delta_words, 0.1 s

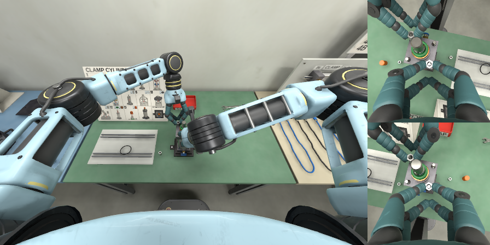R 27 430 236, -9 89 44, 98 -1 21, 7, tips 19 -11 130, 19 12 130, -19 6 128, -19 -5 128. L -26 432 322, 9 89 -45, -98 0 -20, 7, tips 18 13 130, 19 -11 130, -19 -5 128, -19 5 128. Base. Head 0 54. Camera 620, 0 81 58, 100 0 0

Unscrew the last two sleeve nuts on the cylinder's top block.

R right 6 up 1 away 3 ccw 21 close 7t500514494i500478489m500484491r500516490 L left 7 near 2 ccw 21 close 7t500485494i500520489m500516490r500484490 B500500500
